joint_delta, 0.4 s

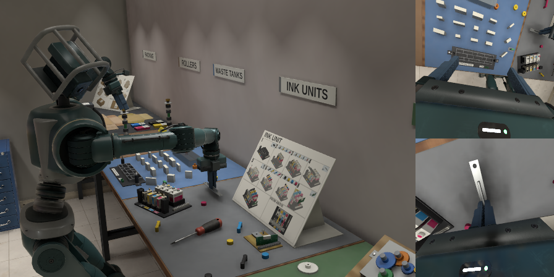R joints 89 7 -105 60 -82 76 -38, 557 -31 40, 0 1 -100, 100 -1 0, 3. L joints -1 85 47 121 108 -111 35, 316 387 319, 33 -16 -93, -2 -99 16, 110. Torso joints 370. Base. Camera -112 -1585 703, 38 89 -27, 92 -40 -4

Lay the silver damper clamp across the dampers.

R587589504740518521572497 L500502500499501500500500 T499 B500500500
